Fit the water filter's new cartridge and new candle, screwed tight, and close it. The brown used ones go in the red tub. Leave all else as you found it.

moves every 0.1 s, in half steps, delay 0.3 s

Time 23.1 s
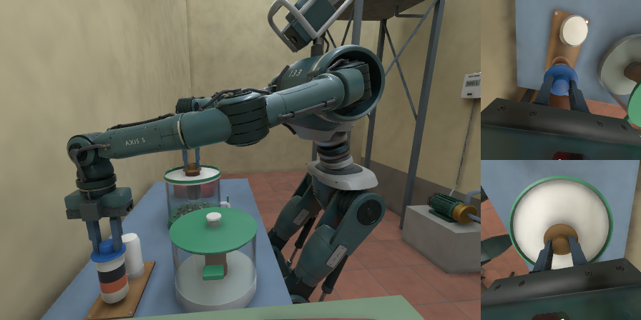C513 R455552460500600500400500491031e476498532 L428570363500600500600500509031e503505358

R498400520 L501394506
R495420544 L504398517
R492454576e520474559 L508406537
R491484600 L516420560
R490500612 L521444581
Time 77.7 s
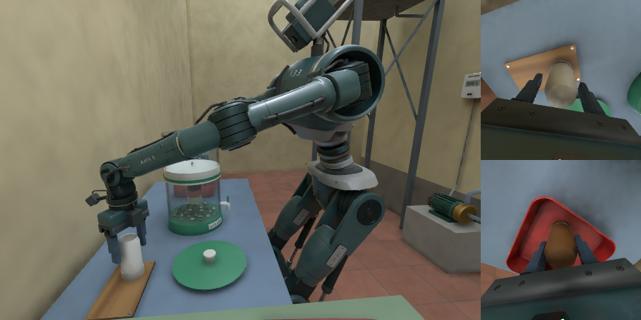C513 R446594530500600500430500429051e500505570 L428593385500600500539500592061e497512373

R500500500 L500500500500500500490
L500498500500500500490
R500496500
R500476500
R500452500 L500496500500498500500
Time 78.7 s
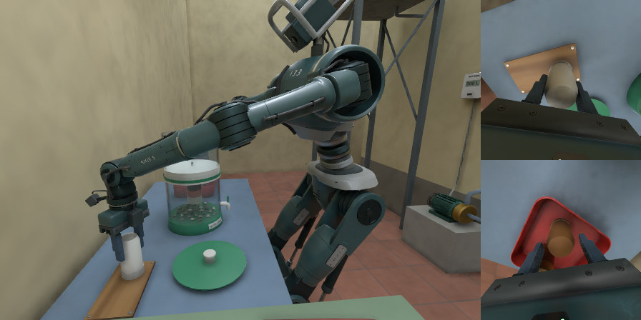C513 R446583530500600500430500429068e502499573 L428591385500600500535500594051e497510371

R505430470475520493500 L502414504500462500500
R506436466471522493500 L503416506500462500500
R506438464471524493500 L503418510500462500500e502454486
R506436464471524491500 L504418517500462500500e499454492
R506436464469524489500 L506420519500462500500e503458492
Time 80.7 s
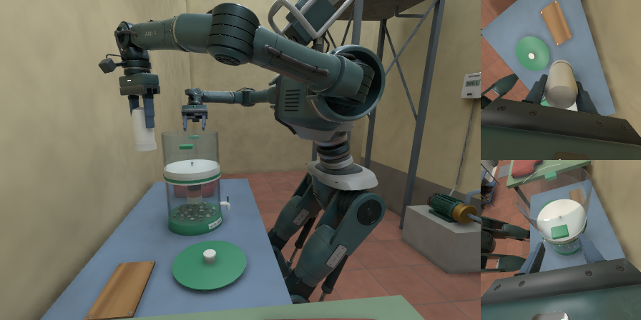C513 R451526497507564423400500491065e510492579 L437510411500600500415500553051e498468371

hold
hold
hold
hold
hold
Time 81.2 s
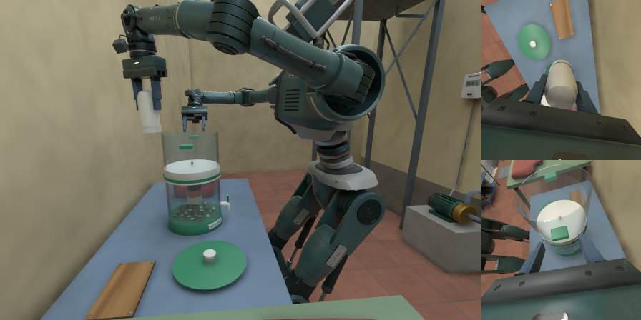C513 R451527496507564424400500491065e510493579 L438503415500600500409500542051e498465373

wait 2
R501508492 L508498523500494500500
R504518482 L519498548500488500500
R505526474 L530496578500484502500
R505526470 L538494597500478502500e493484542
R505524472e487502493 L541494605500476500500e492482553
R504522478500500500460 L542496609500476500500e491484559
R502512486500500500460 L541500607502476500500e491488561
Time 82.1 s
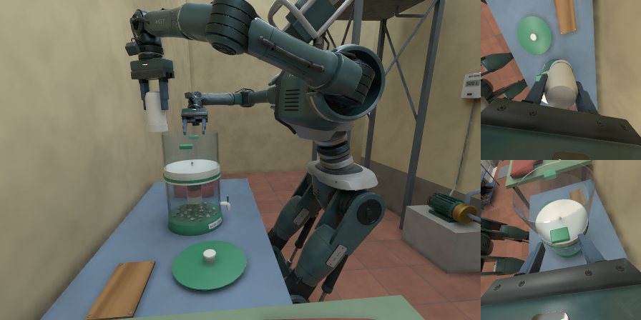C513 R452530492507564424400500491065e508494578 L443503427500600500406500533051e497463379

R501504494500500500460 L539510603502474500500e493492562
R500500500500500500460 L530542578500472500500
R500498502500500500460 L521578551500470500500
R500500500500500500490 L510602521502472500500
R500500500500500500490 L505608507502476500500
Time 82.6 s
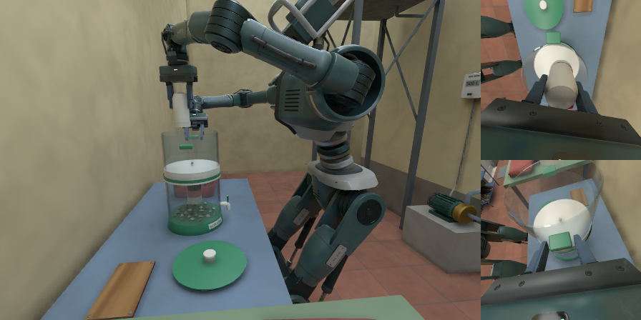C513 R453534488507564424400500491041e507494577 L454504455500600500401500510051e495461394

R500500500500500500490 L502594500500480500500e488538497
L500570500500484500500e494524497
L500540500
L500518498500496500500
L500506498
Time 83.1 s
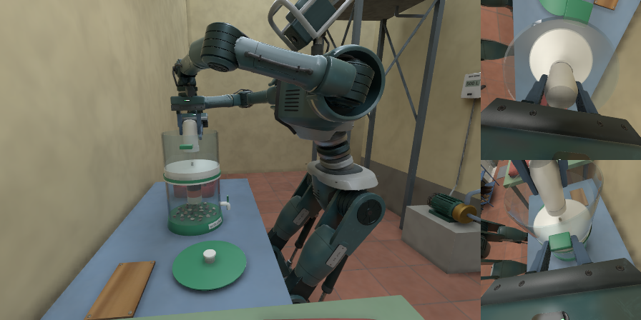C513 R453534488507564424400500491040e507494577 L456529459500600500401500488051e491472394

L500502500
hold
hold
hold
L500506502
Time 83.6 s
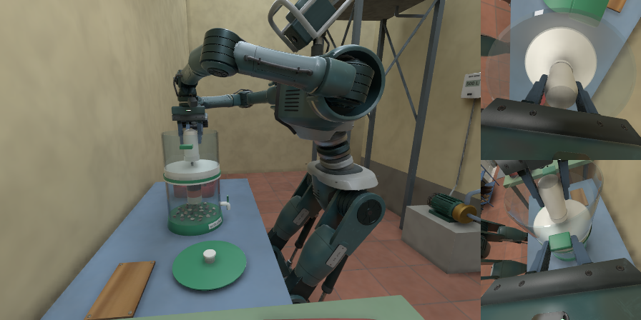C513 R453534488507564424400500491040e507494577 L456534459500600500401500485051e491473394

L498512504
L498516504
L500514502
hold
L500502500
hold
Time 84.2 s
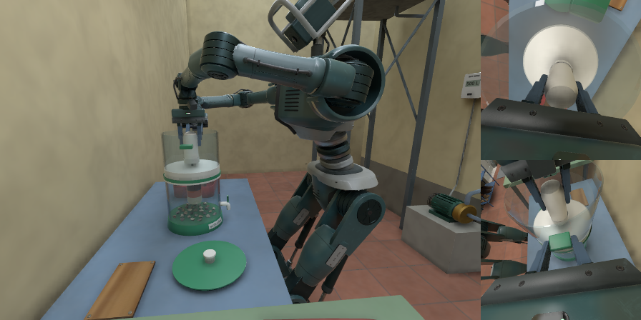C513 R453534488507564424400500491040e507494577 L455537460500600500401500485051e491475394

hold
L502506500
L502512500500508500500
L500508500500546500500
L500504500500586500500
L500504500500606500500e498510500
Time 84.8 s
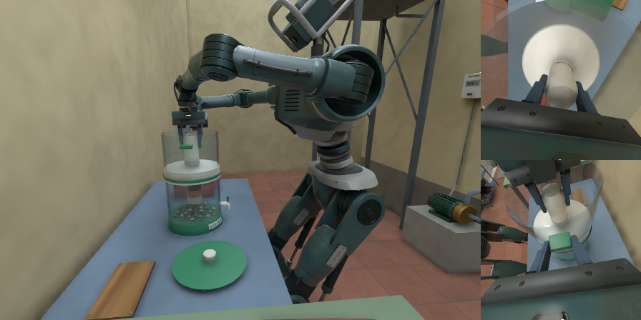C513 R453534488507564424400500491040e507494577 L455538460500600500400500491051e490476394

L500504500500612500500
L498504502500614500500
L498504502500614500500e498512500
L498504502500612500500
L500504500500614500500
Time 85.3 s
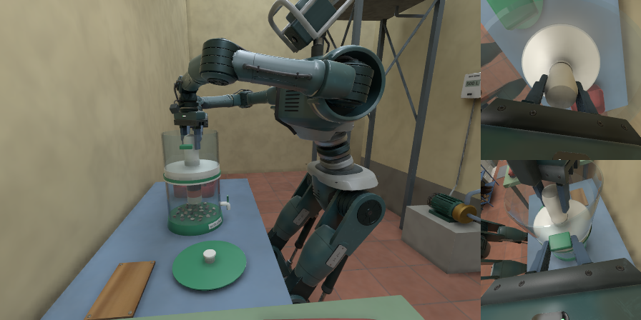C513 R452534488507564424400500491040e507494577 L455538460500600500436500577051e490479394

L500504500500614500500e498508502
L500504502500612498500
L500504502500614498500
L500504502500612500500e498508504
L500504502500614500500
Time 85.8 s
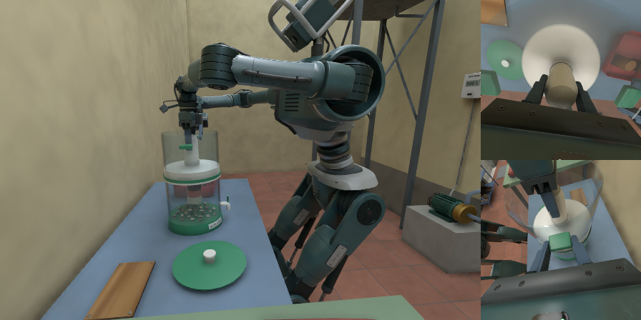C513 R452534488507564424400500491040e507494577 L455538460500600500523500597051e490481393

L500504502500614500500
L500504502498614500500e500506502
L500504504498614500500
L500504504498612500500
L502504504498614500500e500508504
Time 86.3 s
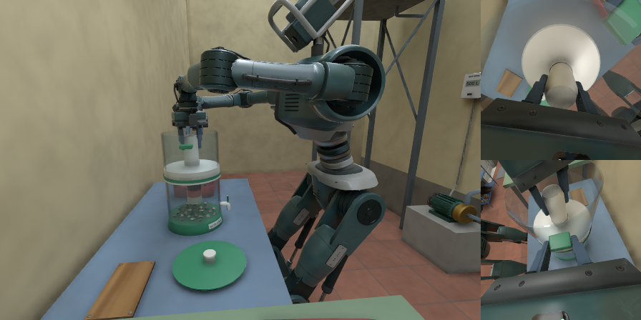C513 R452534488507564424400500491040e507494577 L455539460500600500595500531051e489483393

L502504504498616500500
L502504504498614500500e499504506
L502504502500612500500
L502504502500614500500e500504500
L502504502500614500500
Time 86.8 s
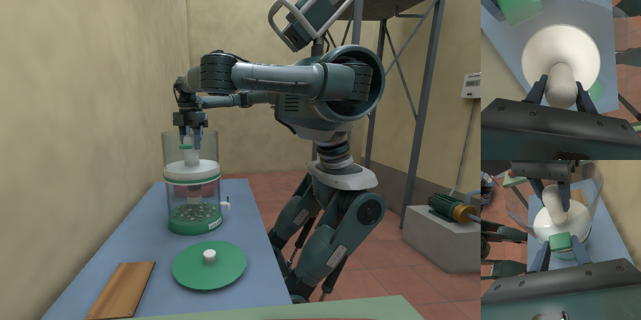C513 R452534488507564424400500491040e507494577 L455539460500600500569500428051e489485393

L504504502500614500500
L504504502500614500500e500504500
L502504502500614500500
L502504500500614500500
L502504500500606500500e500500500
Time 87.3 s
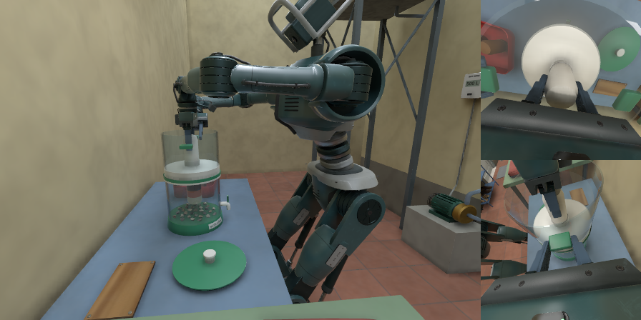C513 R453534488507564424400500491040e507494577 L455539460500600500484500401051e489486393

L502504500500568500500
L502504500500526500500
L500504500500506500500
hold
hold
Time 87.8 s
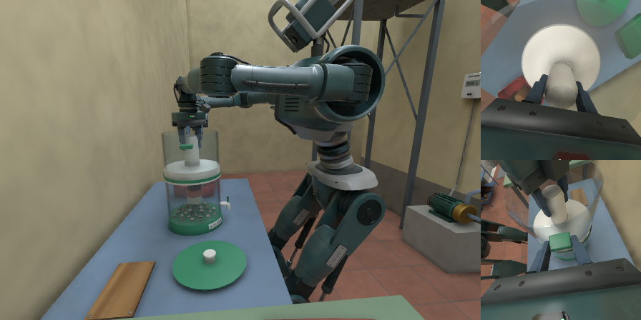C513 R453534488507564424400500491040e507494577 L455539460500600500424500435051e489486393

L500506500500500500512
hold
hold
hold
L502498500500492500500
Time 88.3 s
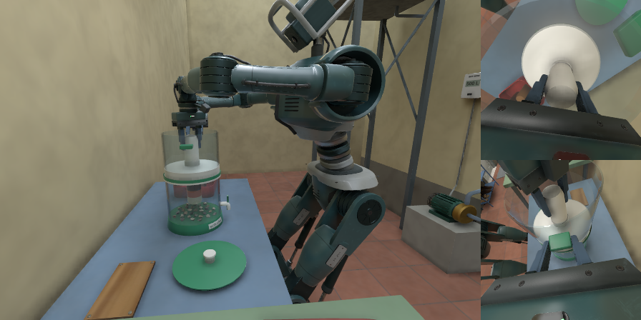C513 R453534488507564424400500491040e507494577 L455539460500600500424500436060e489486393

L500498500500454500500
L500500498500414500500
L500502498500392500500
L500500498500388500500e500490500
L500500500498388500500
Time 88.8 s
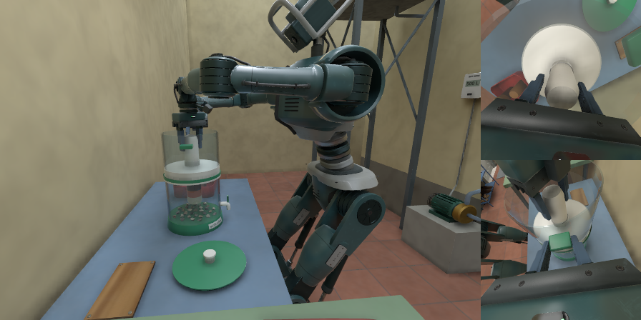C513 R453534488507564424400500491040e507494577 L455539460500600500448500415063e489486393

L500498500498388500500
L500500500500388500500
L500500500500386502500e500496500
L500500500500388502500
L500500500500388500500e500492502
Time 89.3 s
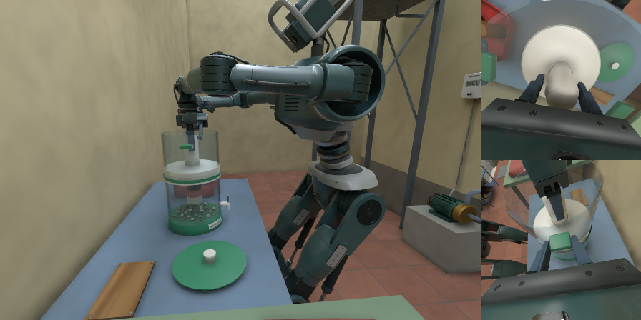C513 R453534488507564424400500491040e507494577 L455539460500600500547500412063e489485393

L500502498500386500500
L500500500500386500500
L502500500500388500500e500494502
L500500500500388500500
L500500500500388500500e502488498
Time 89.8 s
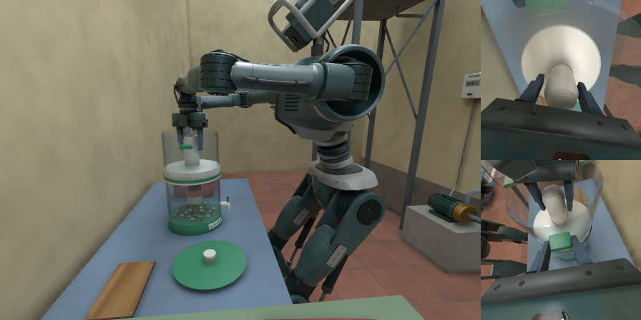C513 R453534488507564424400500491040e507494577 L455539460500600500600500506063e489484393

L500500500500388500500
L500500498500388500500
L500500500500388500500
L500500500500386500500e502490498
L500500500500388500500
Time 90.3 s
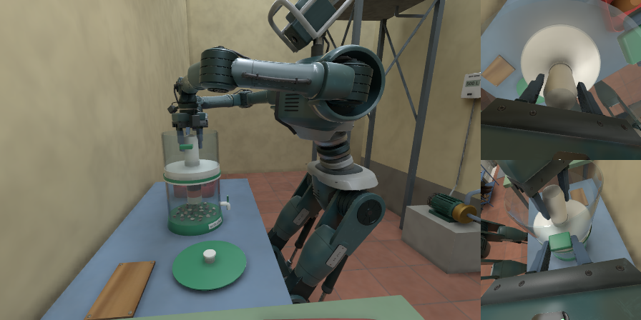C513 R453534488507564424400500491040e507494577 L455539460500600500547500588063e489482393

L500498500500388500500
L500500500500394500500e502488500
L500500500500434500500
L500500500500474500500
hold
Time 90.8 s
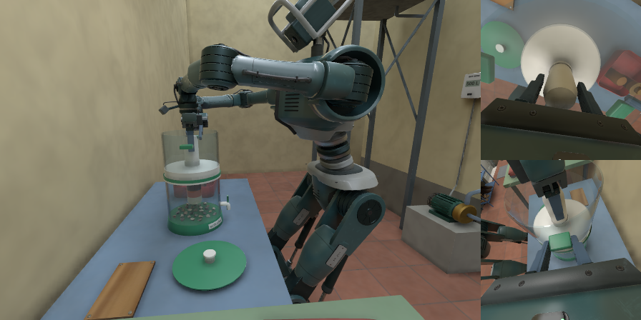C513 R453534488507564424400500491040e507494577 L455539460500600500459500591063e490480394

L500500500500500500460
L500500500500500500460
L500500500500500500460
L500500500500502500460
L500500500500508500490
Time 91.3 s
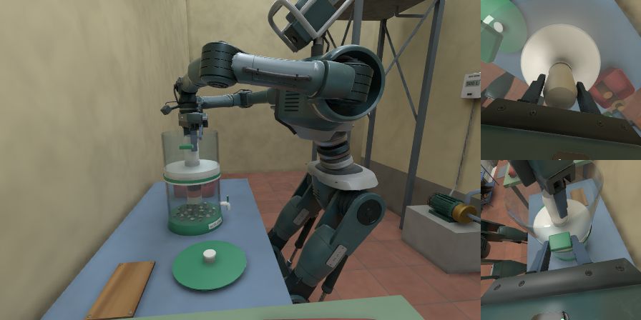C513 R452534488507564424400500491040e507494577 L455539460500600500449500586052e490479394

L500500500500544500490
L500500500500582500490
L500500500500602500500
L500500500500606500500e500504498
L500500500500606500500
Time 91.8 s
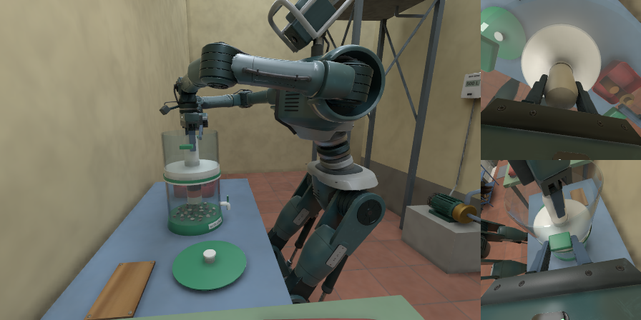C513 R452534488507564424400500491040e507494577 L455539460500600500477500597051e490481393

L500500502500606500500
L500500502500606500500
L500500502500606500500e500504500
L500500500500604498500
L500500502500604498500
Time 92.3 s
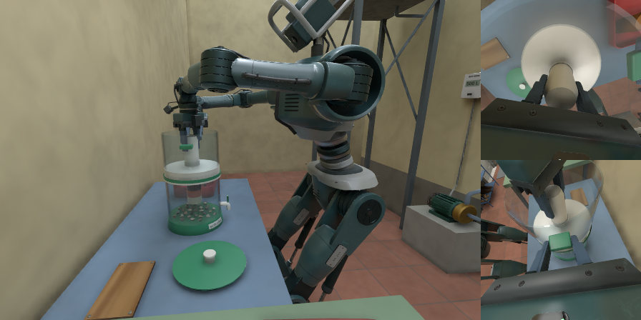C513 R452534488507564424400500491040e507494577 L455540460500600500568500574051e489483393

L500500502500606498500e500502502
L502500502500606498500
L502500502500606498500
L502500500500606498500
L502500500500608498500e500502500
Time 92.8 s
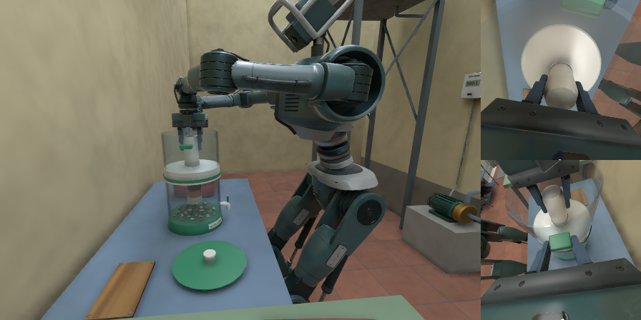C513 R452534488507564424400500491040e507494577 L455540460499600500599501486051e489484393

L502500500498606498500
L502500500498604498500
L502500500498606498500
L502500500498608498500e500502504
L500500500498606498500
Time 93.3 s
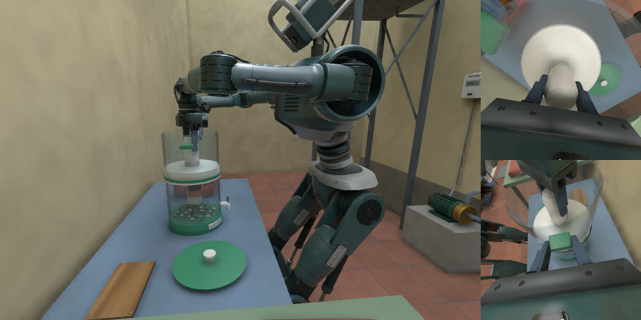C513 R453534488507564424400500491040e507494577 L455540460499600501545501411051e489485393

L500500500498606500500
L500500500498600500500e500502504
L500500500498564500500
L500500500498524500500
hold
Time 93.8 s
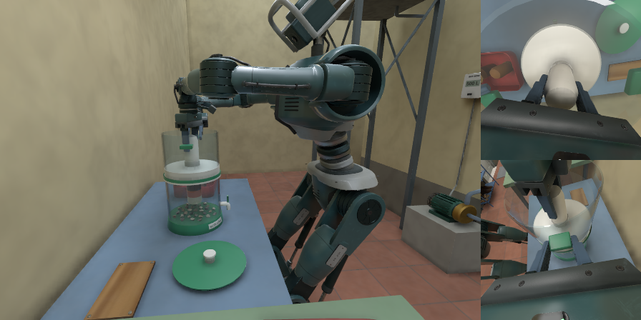C513 R453534488507564424400500491040e507494577 L455540460500600501453501412051e489487393

hold
L500500500498500500512
hold
hold
hold
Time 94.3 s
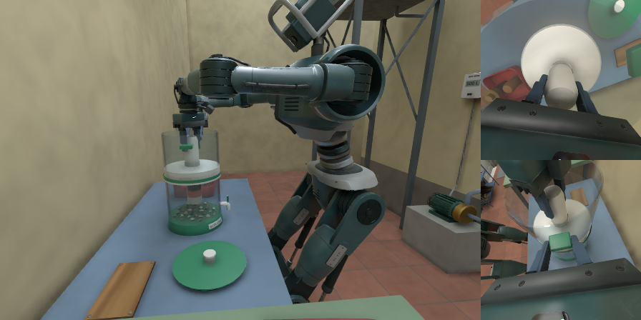C513 R453534488507564424400500491040e507494577 L455540460500600501444500417061e489487393

L500500500500492500500
L500500500500454500500
L500500500500412500500e500494502
L500500498500390500500
L500498498500388500500
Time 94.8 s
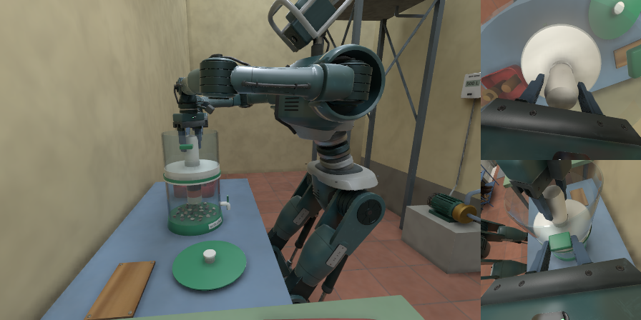C513 R453534488507564424400500491040e507494577 L455540460500600500455500411063e489487393

L500498500500388500500e500494502
L500500500500388500500
L500500500500386500500
L500500500500388500500e500492502
L500500500500388500500
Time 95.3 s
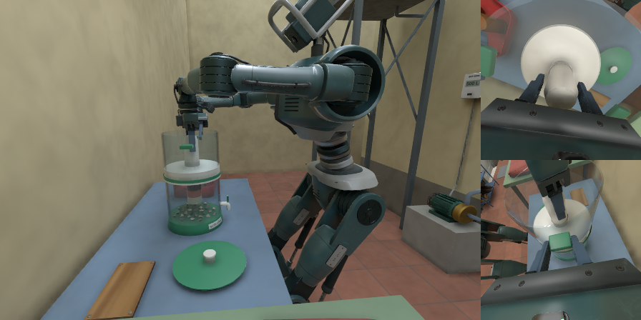C513 R453534488507564424400500491040e507494577 L455539460500600500553500415063e489485393

L500500500498388500500
L500502500500386500500e500496502
L500500500500388500500
L500498498500386500500
L500500500500388500500e502490498
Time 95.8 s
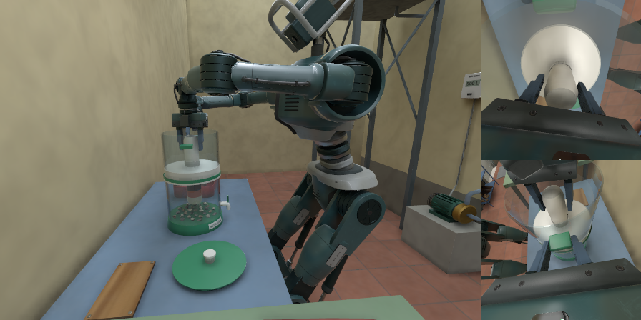C513 R453534488507564424400500491040e507494577 L455540460500600500600500501063e489484393

L500500500500388500500
L500500500500386500500
L500500500500386500500e500492502
L500500500500388500500
L500500500500388500500
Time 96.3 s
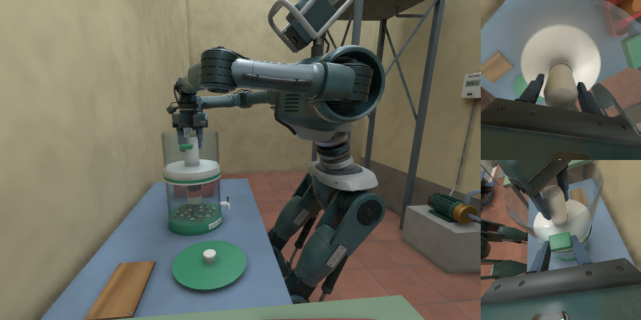C513 R453534488507564424400500491040e507494577 L455540460500600500540500591063e489482393

L500500500500388500500e502490500
L500500500500386500500
L500500500500396500500
L500500500500434500500
hold
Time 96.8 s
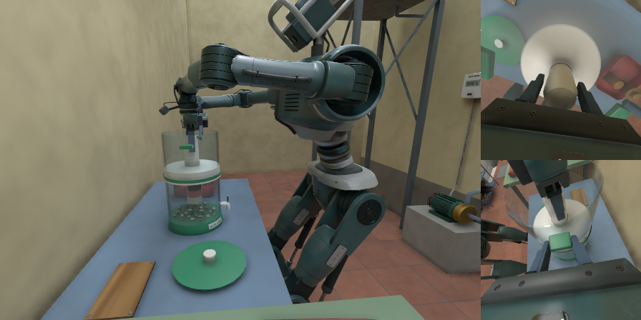C513 R453534488507564424400500491040e507494577 L455540460500600500451500587063e490480393

L500500500500496500500
L500500500500500500460
L500500500500500500460
L500500500500500500460
L500500500500500500460
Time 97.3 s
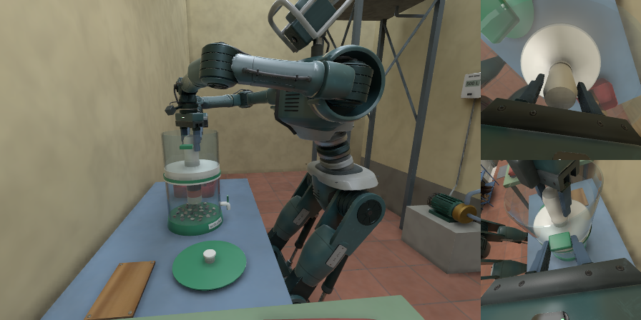C513 R453534488507564424400500491040e507494577 L455540460500600500428500569062e490480393

L500500500500500500490
L500500500500500500490
L500500500500508500490
L500500500500544500500e500498502
L500500500500582500500
L500500500500600500500
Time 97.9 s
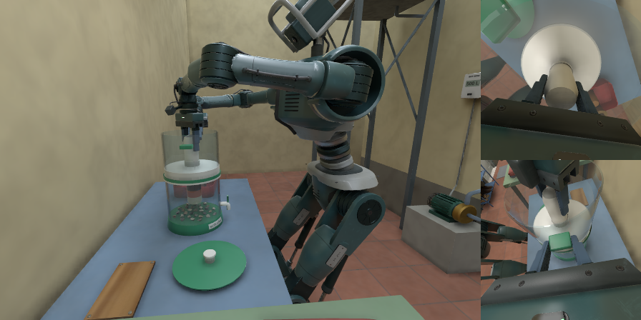C513 R452534488507564424400500491040e507494577 L455540460500600500428500569051e490480393

L500500500500606500500e500504498
L500500500500608500500
L500500500500606500500
L500500500500604500500
L500500502500606500500e500504500
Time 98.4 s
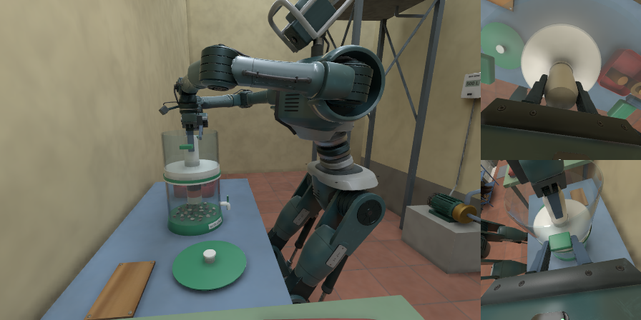C513 R452534488507564424400500491040e507494577 L455540460500600500498500600051e490481393

L500500502500606500500
L500500502500606500500
L500500502500606498500
L500500502500606498500e500502502
L500500502500606498500
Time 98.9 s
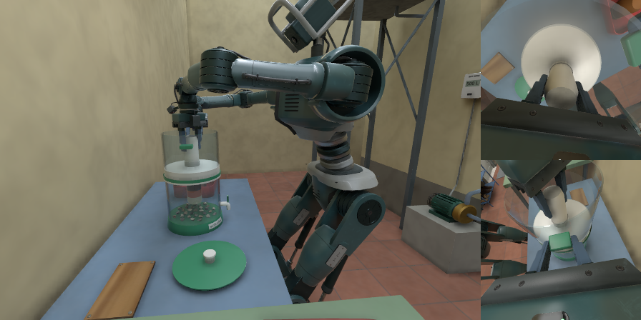C513 R452534488507564424400500491040e507494577 L455540460500600500581500558051e489483393

L502500502500606498500
L502500502500606498500
L502500502500606498500e500502502
L502500502500608498500
L502500502498606498500
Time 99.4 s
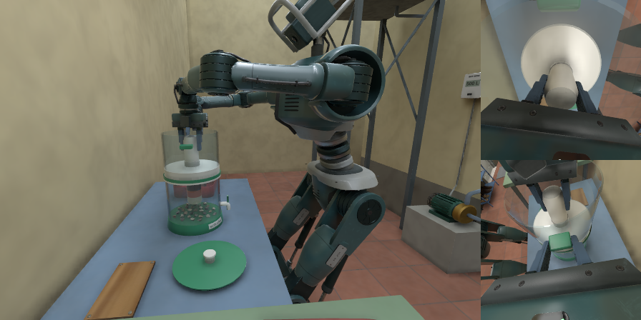C513 R452534488507564424400500491040e507494577 L455540460500600500590501457051e489485393

L502500500498606498500e500504504
L502500500498608498500
L502500500498606500500
L502500500498598500500e500498504
L502500500498562500500
